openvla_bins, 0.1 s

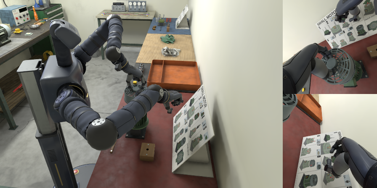R 159 72 1058, 35 75 57, 48 -66 57, 10, tips 17 29 106, 18 64 108, 7 43 74, -10 41 66, -22 39 60. L -29 -30 1143, 1 84 55, -99 7 -10, 34, tips 15 -22 124, 24 -71 125, 6 -71 125, -10 -43 56, -22 -42 51. Base. Camera 873, -1 -84 -54

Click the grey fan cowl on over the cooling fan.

128 128 128 128 128 128 26 128 128 128 128 128 128 128 128 128 128 128 128 128 128 128 128 134 133 128 128 128 51 128 128 128 128 128 128 128 128 128 128 128 128 128 128 128 128 128 128
